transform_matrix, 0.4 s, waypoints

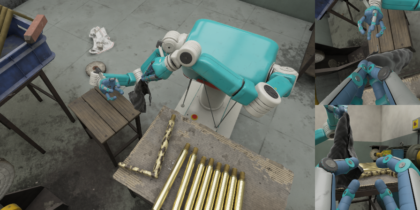R 504 -375 700, 30 88 37, 76 2 -65, 39, tips 0 -27 123, 26 0 123, 0 26 123, -27 0 123. L 472 -228 852, 22 -68 -70, -97 -21 -10, 0, tips 0 3 125, 6 0 128, 0 -8 128, -7 0 127. Camera 936 76 1489, -49 -26 -83, -48 88 0
right matrix: 0.585 0.755 0.295 0.504 -0.476 0.025 0.879 -0.375 0.657 -0.655 0.374 0.700; gripper: 0.039; thumb: 0.000 -0.027 0.123; index: 0.026 0.000 0.123; middle: 0.000 0.026 0.123; ring: -0.027 0.000 0.123
left matrix: 0.081 -0.972 0.222 0.472 -0.701 -0.214 -0.680 -0.228 0.708 -0.100 -0.699 0.852; gripper: 0.000; thumb: 0.000 0.003 0.125; index: 0.006 0.000 0.128; middle: 0.000 -0.008 0.128; ring: -0.007 0.000 0.127

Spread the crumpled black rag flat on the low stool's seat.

right matrix: 0.589 0.756 0.287 0.504 -0.471 0.032 0.882 -0.375 0.657 -0.654 0.375 0.701; gripper: 0.040; index: 0.027 0.000 0.123; middle: 0.000 0.027 0.123
left matrix: 0.045 -0.974 0.222 0.471 -0.720 -0.186 -0.669 -0.239 0.693 -0.130 -0.709 0.844; thumb: 0.000 -0.016 0.112; index: -0.027 0.000 0.107; middle: 0.000 0.026 0.107; ring: 0.022 0.000 0.107
